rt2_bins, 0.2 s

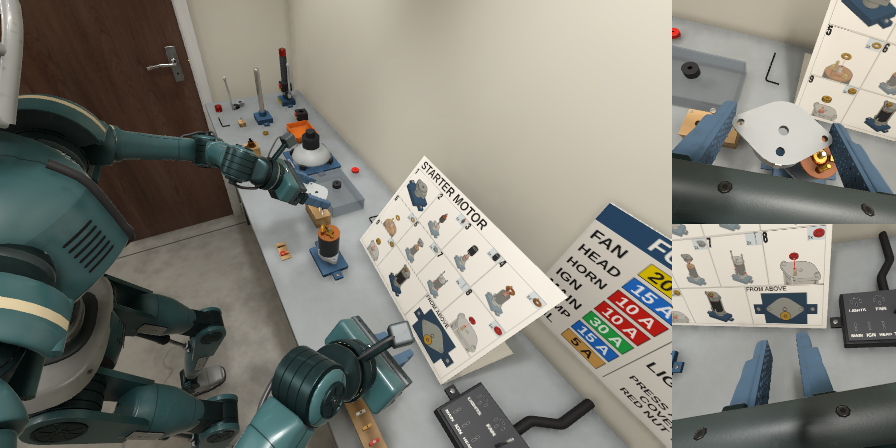R 533 -331 197, 75 19 -64, 24 -97 -1, 24. L 539 74 199, 79 5 -61, 5 -100 -1, 85. Base. Camera 357 -470 673, 28 64 -71, 93 -37 3

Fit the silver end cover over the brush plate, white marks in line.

0 128 128 128 128 128 128 199 128 128 128 128 128 128 71 129 109 128
